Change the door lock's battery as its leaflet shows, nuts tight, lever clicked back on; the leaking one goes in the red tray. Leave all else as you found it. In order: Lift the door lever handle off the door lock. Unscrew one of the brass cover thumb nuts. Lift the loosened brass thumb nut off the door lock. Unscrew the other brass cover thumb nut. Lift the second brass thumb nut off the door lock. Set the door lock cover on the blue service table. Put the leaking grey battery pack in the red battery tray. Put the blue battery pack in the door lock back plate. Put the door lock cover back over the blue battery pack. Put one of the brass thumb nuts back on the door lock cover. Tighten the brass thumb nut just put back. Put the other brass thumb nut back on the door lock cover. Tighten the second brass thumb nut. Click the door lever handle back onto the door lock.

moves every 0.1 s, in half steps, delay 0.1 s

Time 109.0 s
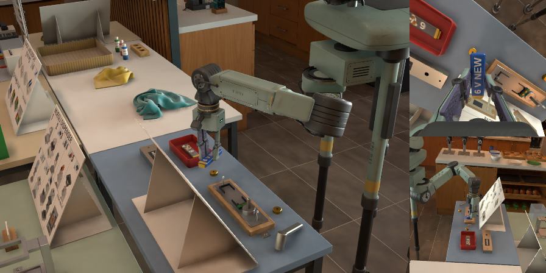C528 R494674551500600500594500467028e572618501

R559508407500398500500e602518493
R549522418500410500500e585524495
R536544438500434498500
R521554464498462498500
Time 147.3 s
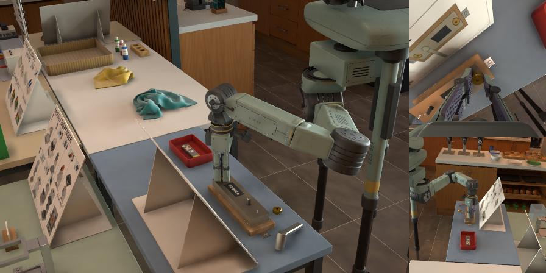C528 R500685544500600500517500599023e574641495

hold
hold
hold
hold
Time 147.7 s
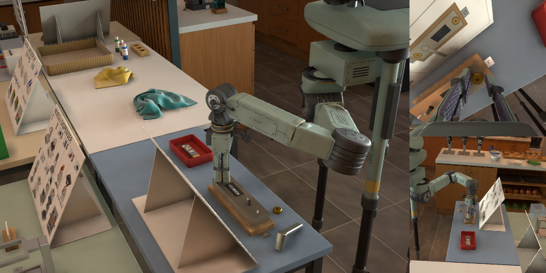C528 R500685544500600500517500599033e575641495

hold
R498500500500478500500
R498500500500442500500
R500500500500412500500
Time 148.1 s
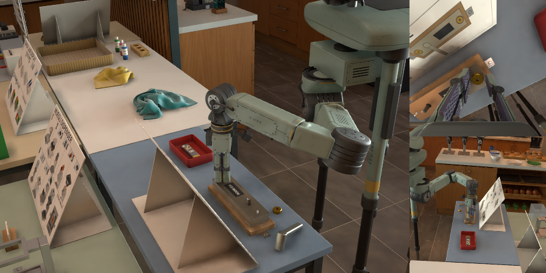C528 R500685544500600500498500600033e575639495

R502500500500394500500
R500500500500386500500
R500500500500378500500
R500500500500380500500
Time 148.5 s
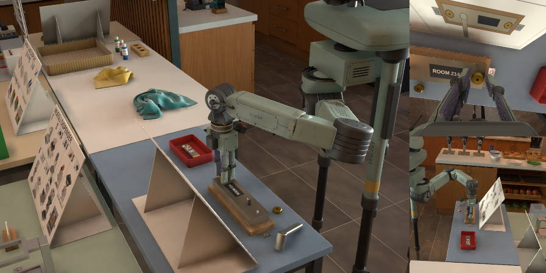C528 R500685544500600499426500567033e576632496

R500500500502380500500
R500498500502380500500
R500500498500382500500
R500500500500382500500
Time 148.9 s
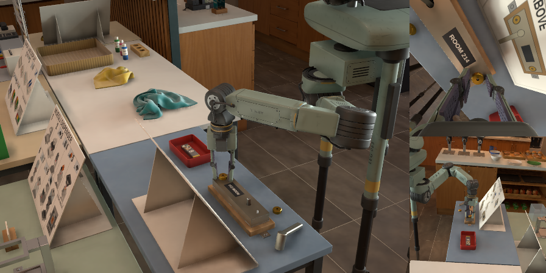C528 R500685544500600500401500485033e578623499

R500500500500382502500e505484505
R500500500500382502500
R500500500500382500500e500504498
R500498500500382500500e500500500
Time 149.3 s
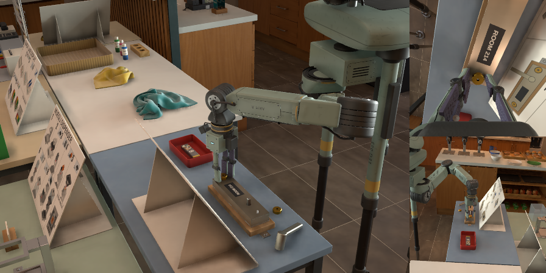C528 R500685544500600500448500415033e579620500

R500500500500382500500e498508498
R502500500500378500500e502498500
R500500500500382500500e498508498
R500500500500382500500e500496502
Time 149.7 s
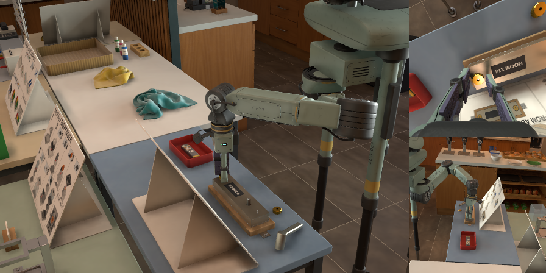C528 R500685544500600500531500405033e579621499

R500500500500380500500e498502500
R500500500500380500500e502496500
R500500500500382500500e500504498
R500500500500382500500e500500500
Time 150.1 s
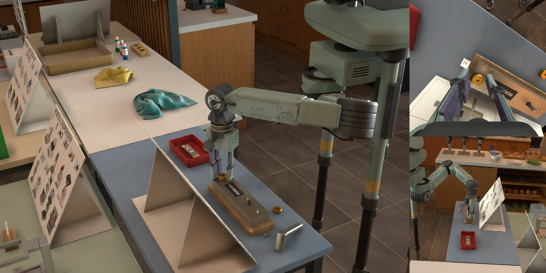C528 R500685544500600500593500463033e579621499

R500500500500380500500e500496502
R500500500500388500500e500500500
R500500500500406500500
R500500500500434500500
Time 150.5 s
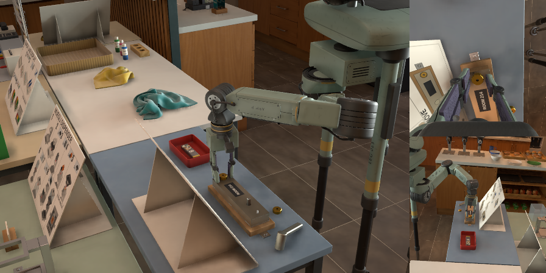C528 R500685544500600500591500541033e579620500

R500500500500470500500
R500500500500492500500e500504498
hold
hold
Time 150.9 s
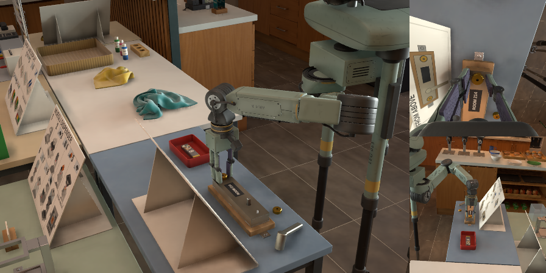C528 R500685544500600500585500553033e579619500

R500500502500502500483
hold
R500500500500500500500
hold
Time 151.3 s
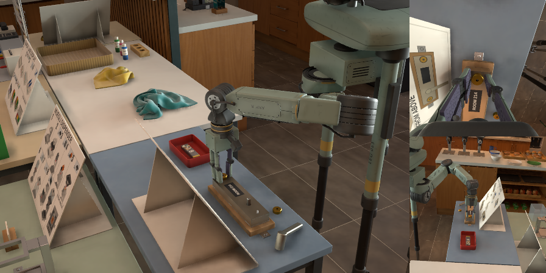C528 R500685544500600500585500552024e579619500

hold
hold
R500500500500500500492
hold
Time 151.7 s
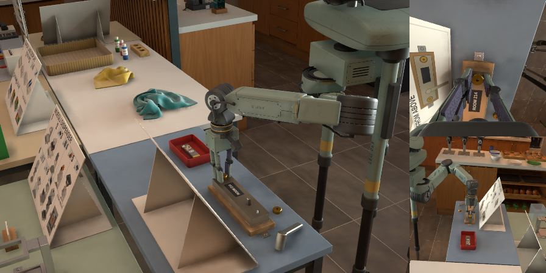C528 R500685544500600500585500552023e579619500

R500500500500520500500
R500500500500556500500
R500500500500588500500
R500500500500608500500
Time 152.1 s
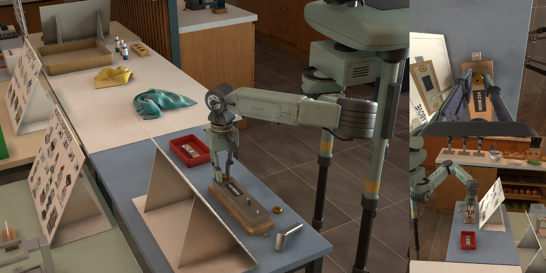C528 R500685544500600500598500519023e578622499

R500500500500618500500e492548487
R500500500500618500500
R500500500500620500500
R498500500500620500500
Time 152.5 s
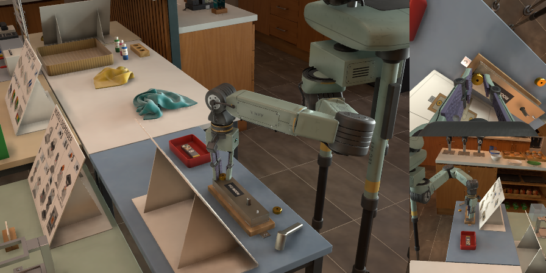C528 R500685544500600500578500438023e577631496

R498500500500620500500
R498500502500618500500
R498500502500618500500e496506499
R500500502500620500500
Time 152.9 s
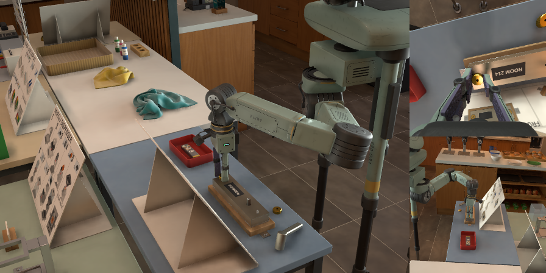C528 R500685544500600500503500400023e575637496

R500500502500620500500e500500500
R500500502500620500500e500492502
R500500502500622500500
R500500502500622500500e500500500
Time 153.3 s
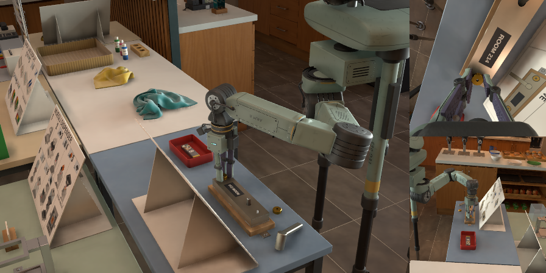C528 R500685544500600500425500434023e575638495

R500500502500620500500e500492502
R500500502500620500500
R500500502500620500500e498496502
R502500502500620500500e500494502
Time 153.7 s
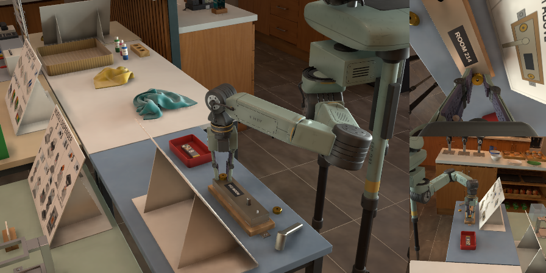C528 R500685544500600500401500515023e575638496

R502500502500620500500e498498502
R502500502500618498500e498492502
R502500502500622498500
R502500502500620500500e498506500
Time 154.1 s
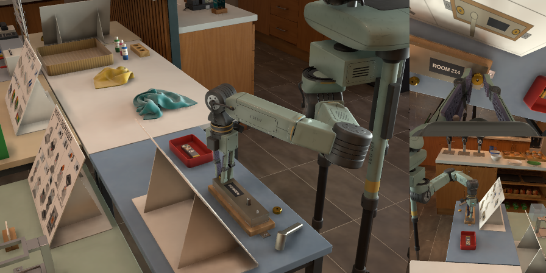C528 R500685544500600500448500585023e575637496

R502500500500612500500e502490502
R502500500500594500500
R502500500500568500500
R502500500498532500500
